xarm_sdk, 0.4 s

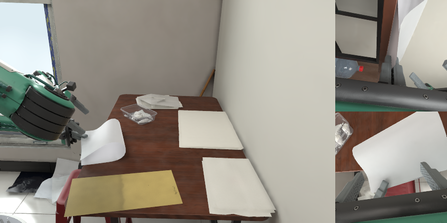R 483 -261 114, 61 -20 -77, -58 -77 -26, 109. L 510 -200 9, 28 -96 1, -1 0 100, 2. Camera 66 -1112 543, 66 64 -39, 71 -71 3
right.set_servo_cartesian([483.3, -260.6, 113.9, -161.1, -35.5, -48.4])
right.set_gripper_position(840)
left.set_servo_cartesian([509.9, -200.2, 8.7, 89.7, -0.2, 16.3])
left.set_gripper_position(13)

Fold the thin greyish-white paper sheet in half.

right.set_servo_cartesian([512.3, -277.9, 99.6, -178.5, -30.6, -30.2])
right.set_gripper_position(845)
left.set_servo_cartesian([509.8, -200.1, 8.7, 89.6, -0.3, 16.3])
left.set_gripper_position(0)
